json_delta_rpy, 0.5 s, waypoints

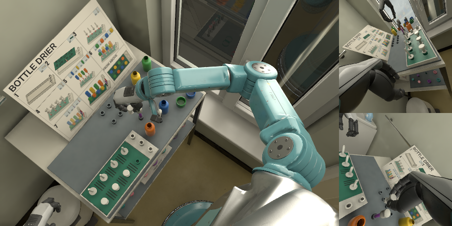R 506 -235 163, 1 0 -100, 93 37 1, 16, tips 15 29 124, 21 60 125, 5 59 125. L 521 165 82, 0 0 -100, -44 90 0, 30, tips 15 -24 125, 21 -69 126, 4 -69 125. Base. Camera 216 -3 1035, 18 -31 -93, -85 -53 1

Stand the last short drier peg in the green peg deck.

{"right": {"position": {"x": -82.8, "y": 102.1, "z": -48.6}, "rotation": {"roll": 0.3, "pitch": 0.6, "yaw": 3.6}, "grip": 0.01, "thumb": {"thumb_x": 0.0, "thumb_y": 4.5, "thumb_z": -0.8}, "index": {"index_x": -0.2, "index_y": -1.8, "index_z": -0.3}, "middle": {"middle_x": 0.1, "middle_y": -2.4, "middle_z": -0.9}}, "left": {"position": {"x": 0.1, "y": 0.1, "z": 0.2}, "grip": 0.32, "thumb": {"thumb_x": -0.1, "thumb_y": -0.1, "thumb_z": 0.0}, "index": {"index_x": 0.0, "index_y": -0.4, "index_z": 0.0}, "middle": {"middle_x": 0.0, "middle_y": -0.1, "middle_z": 0.0}}}
